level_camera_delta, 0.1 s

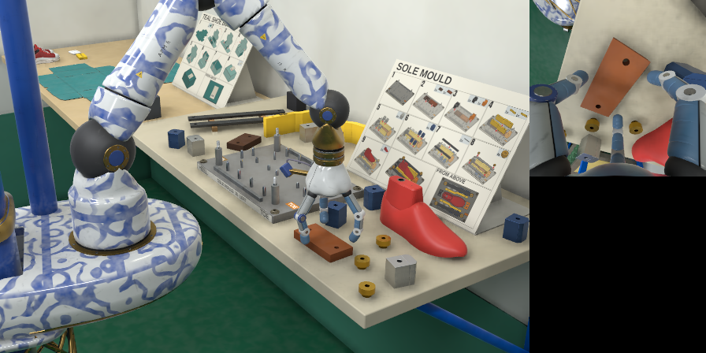R 116 634 1193, 1 100 0, 84 -1 54, 91, tips 0 -54 147, 46 27 147, -46 27 147. Base. Camera 1487, -1 40 92, 100 1 0

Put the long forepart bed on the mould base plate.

R500512500500500500483t500511500i491495500m509495500
